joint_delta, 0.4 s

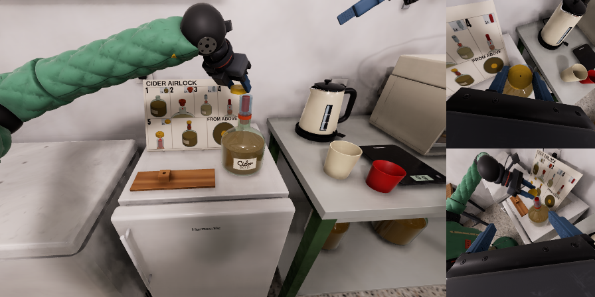R joints 79 59 -25 115 -59 89 0, 586 -290 475, 23 77 -60, 93 -35 -10, 110. L joints 98 30 -72 118 -111 76 52, 710 -90 304, 58 -45 -68, -62 -79 0, 49. Torso joints 527. Base. Camera 151 -9 456, 83 -5 -55, -6 -100 0

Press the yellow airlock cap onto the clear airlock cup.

R500500500501499499501500 L498476491483484495508490 B500500500
